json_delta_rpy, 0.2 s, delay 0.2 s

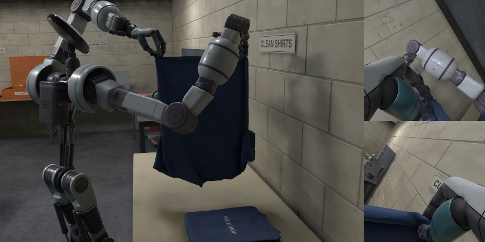R 450 -746 707, 47 15 -87, 83 25 50, 1, tips 22 48 151, 25 71 154, 6 68 154. L 169 -468 732, 12 -46 -88, -23 85 -48, 0, tips 23 -51 152, 34 -68 155, 6 -63 153. Base. Camera -1046 -1543 774, 77 60 -22, 61 -79 -3

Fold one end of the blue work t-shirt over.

{"right": {"position": {"x": -4.2, "y": -4.4, "z": 19.8}, "grip": 0.00}, "left": {"position": {"x": -4.5, "y": -3.8, "z": 20.2}}, "base": {"forward": -0.5, "left": 0.1, "turn_left": 0.0}}
